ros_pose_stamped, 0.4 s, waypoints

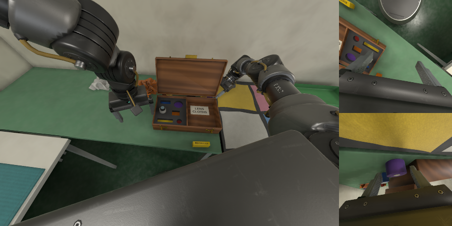R 562 -469 40, -9 74 -67, -99 -12 0, 72. L 386 29 247, 0 0 -100, 0 100 0, 110. Base. Camera 118 -21 613, 54 -17 -83, -29 -96 0
right_pose: {position: {x: 0.5622, y: -0.4685, z: 0.0400}, orientation: {x: -0.684, y: 0.605, z: 0.305, w: 0.269}}
right_gripper: {position: 0.0716}
left_pose: {position: {x: 0.3858, y: 0.0289, z: 0.2467}, orientation: {x: 0.000, y: -1.000, z: 0.000, w: 0.000}}
left_gripper: {position: 0.1100}
base: {forward: 0.0000, left: 0.0000, turn_left: 0.000}

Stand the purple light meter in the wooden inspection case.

right_pose: {position: {x: 0.5606, y: -0.4490, z: 0.0333}, orientation: {x: -0.683, y: 0.608, z: 0.300, w: 0.272}}
